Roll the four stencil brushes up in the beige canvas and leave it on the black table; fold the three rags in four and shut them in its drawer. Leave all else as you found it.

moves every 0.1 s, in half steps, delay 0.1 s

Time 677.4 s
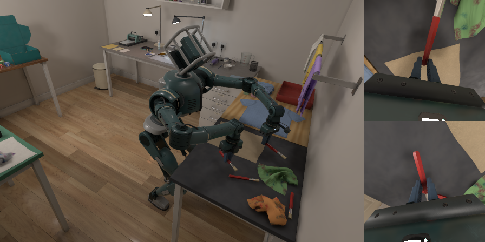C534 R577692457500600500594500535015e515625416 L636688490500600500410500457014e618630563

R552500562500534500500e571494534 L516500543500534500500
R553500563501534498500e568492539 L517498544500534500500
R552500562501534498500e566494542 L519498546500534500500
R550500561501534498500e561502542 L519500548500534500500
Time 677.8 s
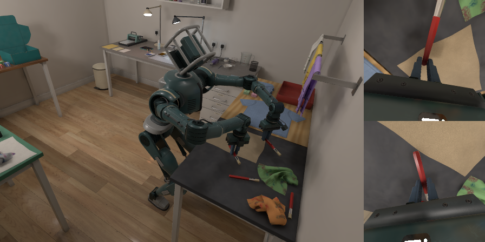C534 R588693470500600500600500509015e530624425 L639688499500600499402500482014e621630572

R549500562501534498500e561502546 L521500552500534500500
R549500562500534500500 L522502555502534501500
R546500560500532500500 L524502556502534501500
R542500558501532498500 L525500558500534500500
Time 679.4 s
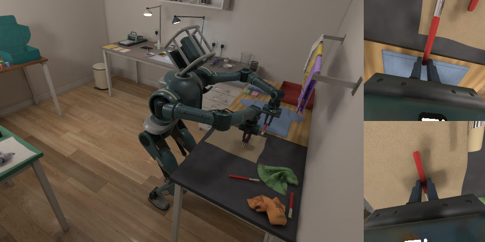C534 R611700502500600500586500450015e556630453 L654688536500600500414500550014e620632603

R500502500
R500506500
R500508500
R500508500
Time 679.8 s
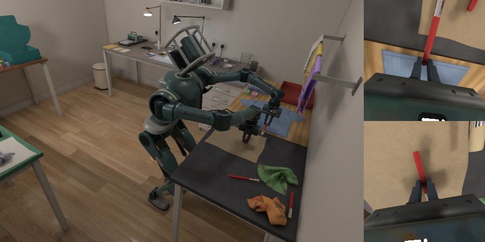C534 R611701502500600500586500450015e556630453 L654688536500600500414500550014e620632603

R500508500
R500506500
R500504500
R500504500
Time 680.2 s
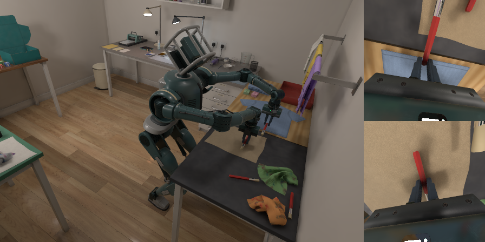C534 R611702502500600500586500450015e556631453 L654688536500600500414500550014e620632603

R500504500
hold
R500502500
R500504500
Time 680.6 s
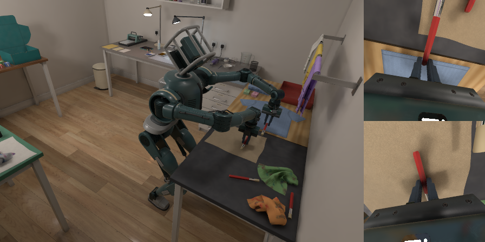C534 R611703502500600500586500450015e556631454 L654688536500600500414500550014e620632603

hold
R500502500
R500502500
hold
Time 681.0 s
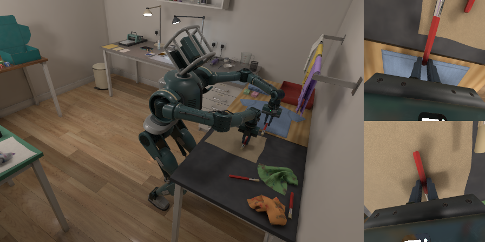C534 R611704502500600500586500450015e556632454 L654688536500600500414500550014e620632603

R500502500
R500504500
hold
R500502500
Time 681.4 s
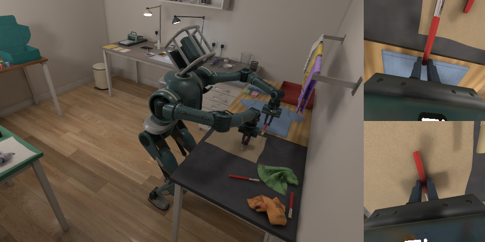C534 R611704502500600500586500450015e556632454 L654688536500600500414500550014e620632603

R500502500
R500504500
hold
R500500500
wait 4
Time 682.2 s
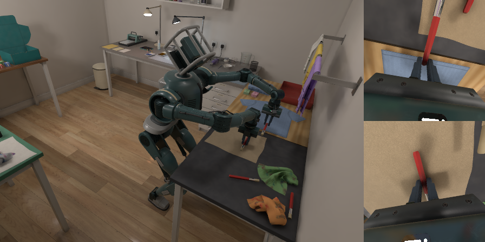C534 R611705502500600500586500450015e556632454 L654688536500600500414500550014e620632603

hold
R500500500500500500510
hold
R500498500
hold
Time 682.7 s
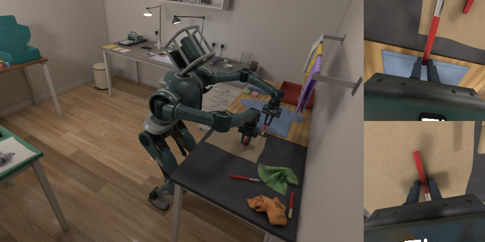C534 R611705502500600500586500450025e556632454 L654688536500600500414500550014e620632603

hold
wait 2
R500496500
R500490500
R500476500
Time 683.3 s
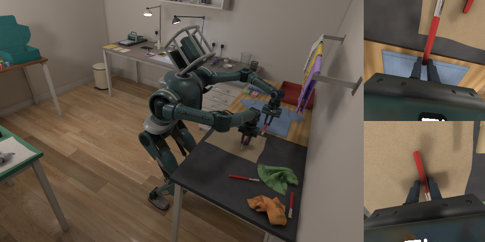C534 R611703502500600500586500450025e556631454 L654688536500600500414500550014e620632603

R498466499
R500476500
R500492500
hold
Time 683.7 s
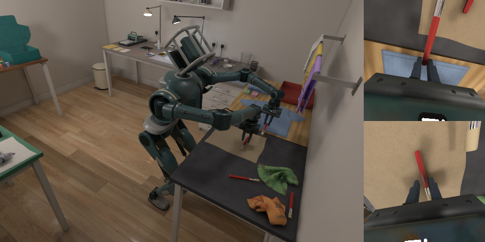C534 R611699502500600500586500450025e556629453 L654688536500600500414500550014e620632603

hold
R501484481498500499500 L493502500
R501466461497500498500 L484504498
R502452442496500495500 L476506495
R503448431496498492500 L473508493
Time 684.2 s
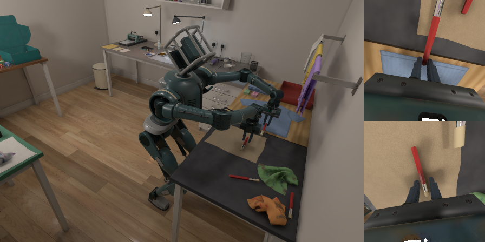C534 R612692495502600498586497450025e553625449 L651689535500600500414500550014e620632604

R507454419494498491500 L471506492
R509468413494498491500 L471504489
R511484407493498490500 L473504486
R513494403492500487500 L473506486
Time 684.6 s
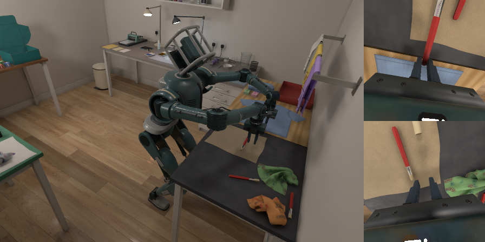C534 R614685476510599494587488451025e545621439 L645690533500600500414500550014e620632604

R511500402492500487500 L473504486
R510500404492498487500 L474502484
R513500403491498489500 L474502484
R514502404491500489500 L473504483
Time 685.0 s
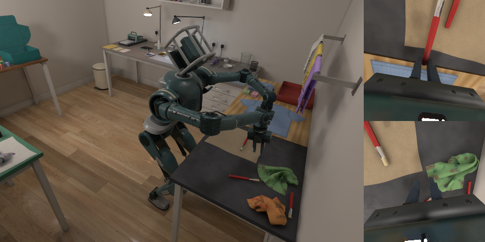C534 R616685457518598489586479453025e537622431 L640691530500600500413500550014e621633602

R514502404492500487500 L476504482
R516500403492500487500 L476504482
R520500404492498487500e480504483 L476506482
R523500406492498487500 L477506481
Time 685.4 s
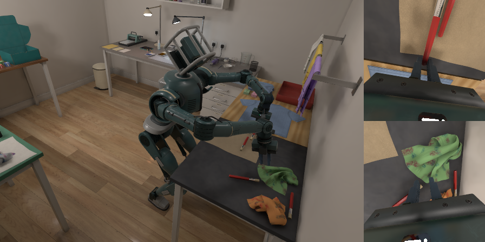C534 R619685436527595483583468455025e532624426 L634692526500600500414500550014e621633599

R526500405491500486500 L477508481
R529502408491500486500 L477508481e502494484
R540504413489498485500 L480512483e502496484
R548506419489498485500 L482516484
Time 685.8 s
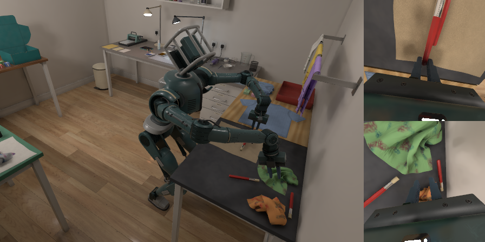C534 R626686416537590478580457458025e531628425 L629694522500600500414500550014e622633596

R547522438494500488500 L485520487
R542538456 L488518489
R533542472 L491516491
R523532485 L494512495
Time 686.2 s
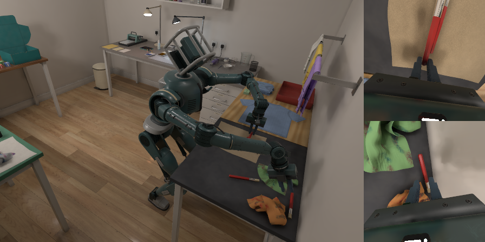C534 R636693402543587474577450460025e539635430 L626698519500600500414500550014e622635593

R512518494
R503506500
hold
hold
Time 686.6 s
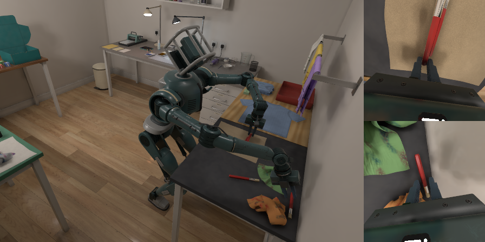C534 R637695401543587474577450460025e541637432 L626699519500600500414500550014e622635593

L501500498
L503504500
L506508502501502498500
L506510502
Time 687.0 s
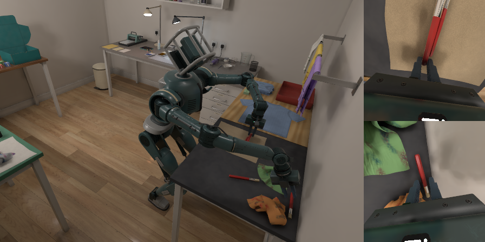C534 R637695402543587474577450460025e541637432 L627700519500600500414500551014e622635593

L504510501
L503510500
L502510501
L500506500
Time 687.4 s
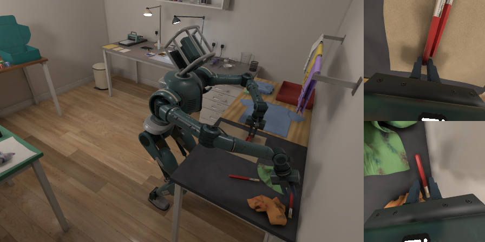C534 R637695402543587474577450460025e541637432 L627702519500600501414500551014e622636593

L500504500
hold
L500502500
L500502500
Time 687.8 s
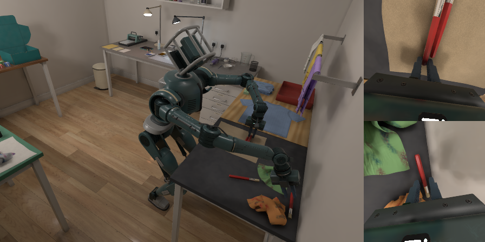C534 R637695402543587474577450460025e541637432 L627703519500600501414500551014e622637593

L500504500
hold
L500502500
L500502500
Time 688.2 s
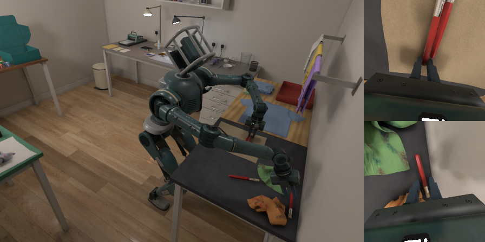C534 R637695402543587474577450460025e541637432 L627703519500600501414500551014e622637593

L500504500
hold
L500502500
L500502500
L500504500
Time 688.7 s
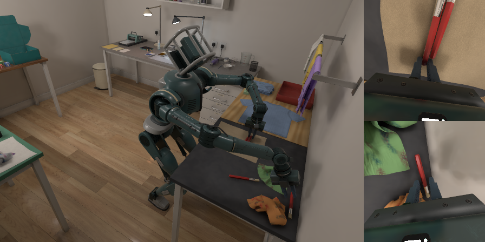C534 R637695402543587474577450460025e541637432 L627704519500600501414500551014e622637593

hold
L500504500
L500504500500500500500
L500500500
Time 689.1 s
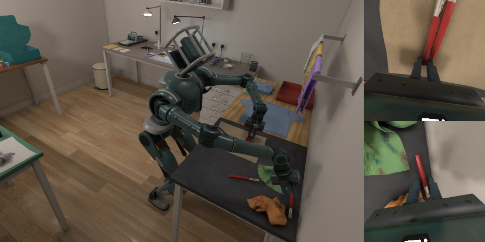C534 R637695402543587474577450460025e541637432 L627704519500600500414500551014e622638593

hold
hold
hold
hold
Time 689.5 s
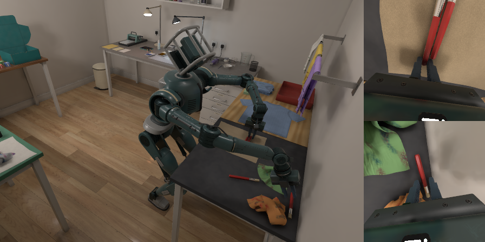C534 R637695402543587474577450460025e541637432 L627704519500600500414500551014e622638593

hold
hold
R502506501502500504500
R502510501504498505500
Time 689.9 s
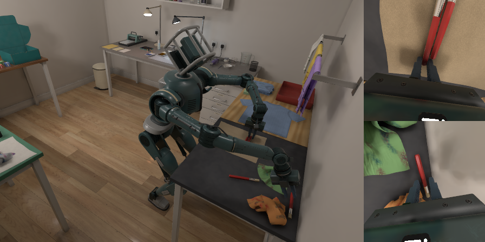C534 R637695402542587475577451460025e542637433 L627704519500600500414500551014e622638593

R503512500504498505500
R504512498
R506512499500500500500
R504510498
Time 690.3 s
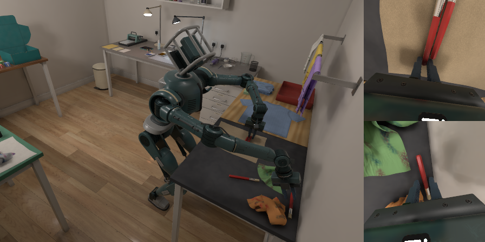C534 R638698401541588477579453460025e544639435 L627704519500600500414500551014e622638593

R505508496
R505510496
R504510498
R504510498
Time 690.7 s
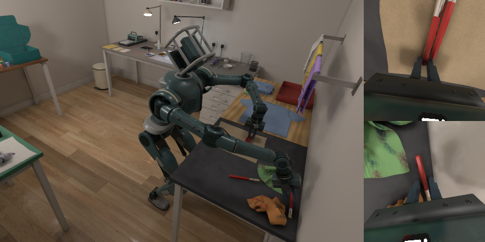C534 R639700401541588476579453460025e546641438 L627704519500600500414500551014e622638593

R504506498
R503506500
R503504500
R501504498
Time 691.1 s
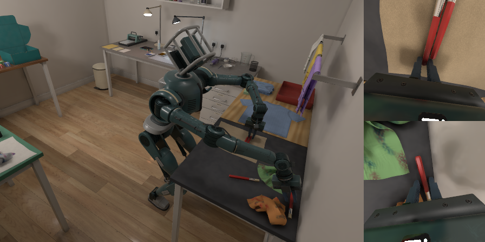C534 R640701400541588476579453460025e548642440 L627704519500600500414500551014e622638593

R501504498
hold
R501502498
R501504498
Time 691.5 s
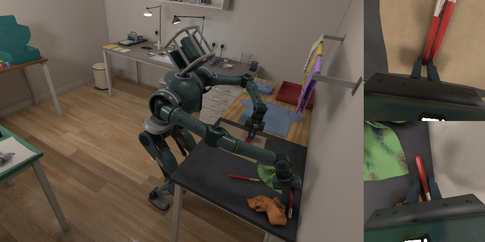C534 R640702400541588476579453460025e548643440 L627704519500600500414500551014e622638593

hold
R503502500
R503502500
R502504501
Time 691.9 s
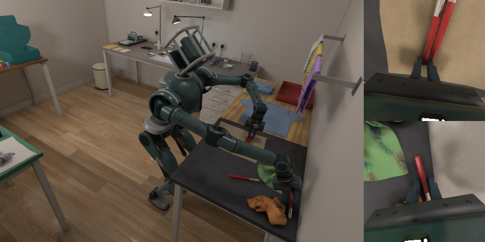C534 R640703400541588476579453460025e549644442 L627704519500600500414500551014e622638593

R501504498
hold
R500500500
hold
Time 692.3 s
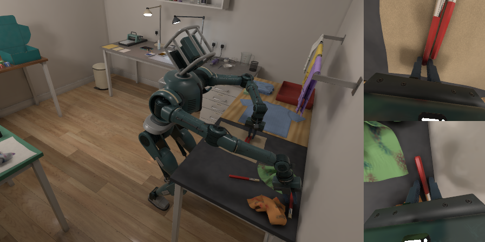C534 R640703400541588476579453460024e550644443 L627704519500600500414500551014e622638593

hold
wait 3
L500500500500500500510
L500500500500500500508
L500498500
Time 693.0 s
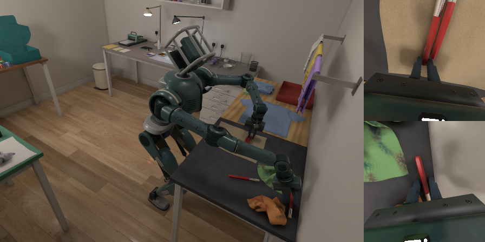C534 R640703400541588476579453460025e550644442 L627704519500600500414500551022e622638593

hold
hold
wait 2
L502496501
L502488504
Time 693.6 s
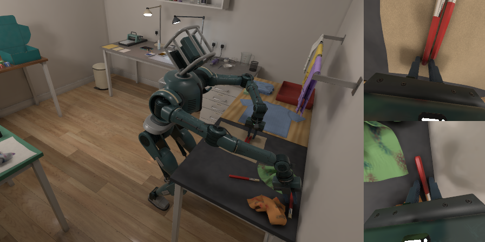C534 R640703400541588476579453460025e550644442 L627704519500600500414500551022e622637593

L505474506
L509464511500500500503
L523454526
L540448544500500500504
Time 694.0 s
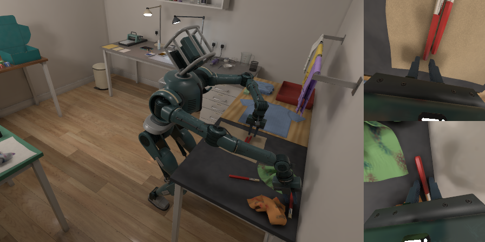C534 R640703400541588476579453460025e550644442 L630696522500600500414500551025e622634596

L555448554
L562454562
L562460562e488482543
L557466558
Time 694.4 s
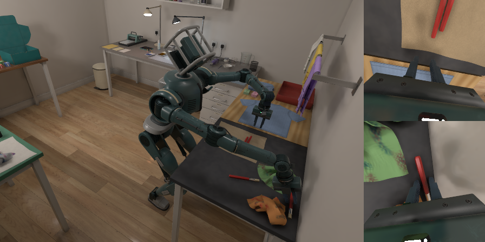C534 R640703400541588476579453460025e550644442 L641687534500600500414500551030e619631607

L543474546
L530484534
L516492516
L505496506
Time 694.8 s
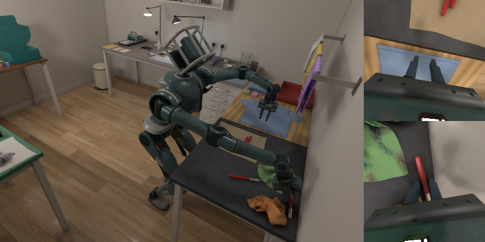C534 R640703400541588476579453460025e550644442 L649682543500600500414500551030e618630611

hold
hold
R500500500500500500495
hold
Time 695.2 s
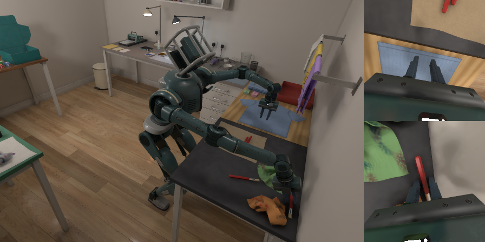C534 R640703400541588476579453460022e550644442 L650681543500600500414500551030e618630611

R500500500500500500495
R500500500500500500495
R500500500500500500495
R500500500500500500496
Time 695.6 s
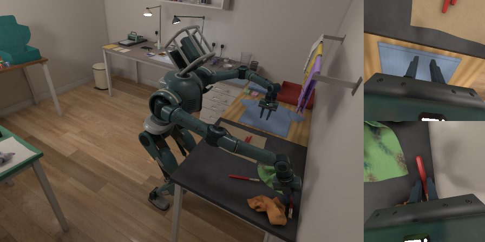C534 R640703400541588476579453460012e550644442 L650682543500600500414500551030e618630611

R500500500500500500497
R500502500500500500497
hold
R500504500500500500497
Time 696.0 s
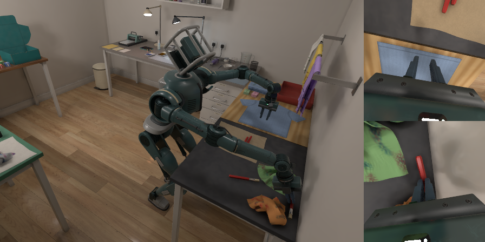C534 R640702400541588476579453460006e549644442 L650682543500600500414500551030e618630611

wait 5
R498508499
hold
hold
hold
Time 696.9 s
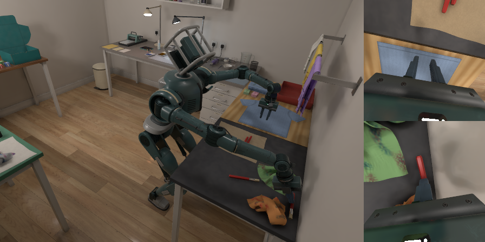C534 R641702400541588476578452460000e549644442 L649681543500600500414500551030e618630611

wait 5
R500502500
R502496501
R509492501497500498500
R515490503495500494500
R520494502494500491500
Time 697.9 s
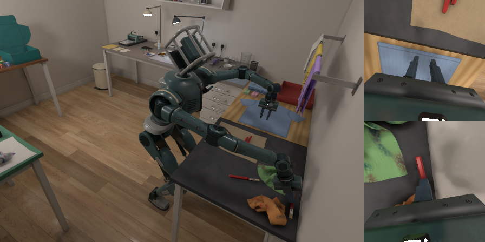C534 R642701401543587475577450461000e549643442 L650682543500600500414500551030e618630611

R522498501494502488500
R520500502493500490500
R516502502494500491500
R510506500
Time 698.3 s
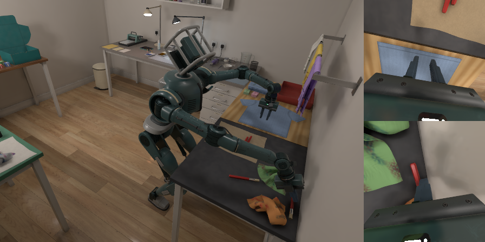C534 R647701401549582471573443463000e550644442 L650681543500600500414500551030e618630611

R506510499
R503506500
hold
hold
